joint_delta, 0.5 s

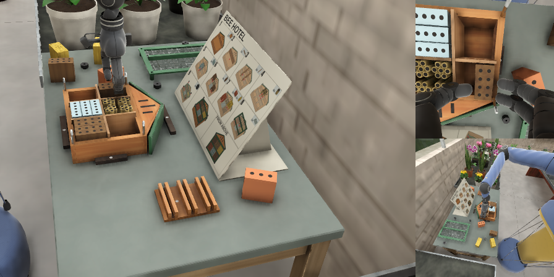R joints 82 52 -110 116 -67 -15 70, 604 -291 77, 0 2 -100, 15 99 2, 44, tips 0 -35 159, 15 32 160, -15 32 160. Torso joints 907. Base. Camera 281 -1409 754, 40 69 -60, 89 -45 7

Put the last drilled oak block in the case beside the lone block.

R509439509563461487643502t500500500i500501500m500501500 B500500500
